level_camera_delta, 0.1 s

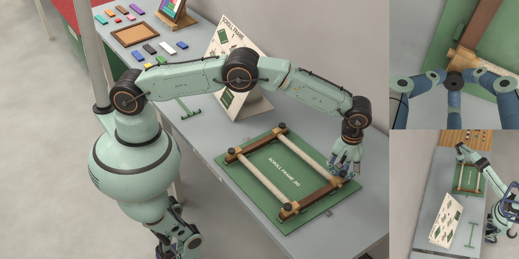R 392 982 845, 0 100 0, -44 0 90, 23, tips 0 -19 148, 17 10 147, -16 10 147. Base. Camera 1047, -6 66 75, 100 10 0

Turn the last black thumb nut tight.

R500500500500500500483t500513493i485491491m516491490 B500500500
